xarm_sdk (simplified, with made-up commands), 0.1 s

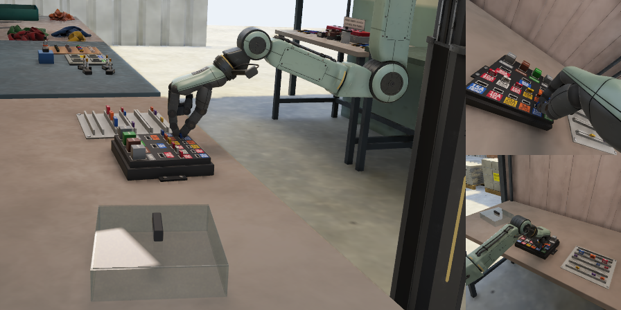R 555 111 909, 18 6 -98, 97 16 19, 0, tips 20 51 147, 23 68 150, 8 54 76, -14 51 67. Base. Camera 464 1461 1269, -2 -96 -29, -100 1 6
arm.set_servo_cartesian([555.0, 111.1, 909.2, 169.2, -1.8, 99.5])
arm.set_gripper_position(0)
arm.move_thumb(20.0, 51.1, 147.3)
arm.move_index(23.3, 67.9, 150.0)
arm.move_middle(8.5, 53.7, 76.2)
arm.move_ring(-14.2, 51.4, 67.5)
base.move(0.0, 0.0, 0.0)

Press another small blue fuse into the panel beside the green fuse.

arm.set_servo_cartesian([553.4, 110.8, 895.9, 174.2, -1.7, 99.9])
arm.set_gripper_position(2)
arm.move_thumb(23.7, 75.2, 136.1)
arm.move_index(26.8, 39.1, 135.9)
arm.move_middle(8.5, 53.7, 76.1)
arm.move_ring(-13.7, 51.0, 67.6)
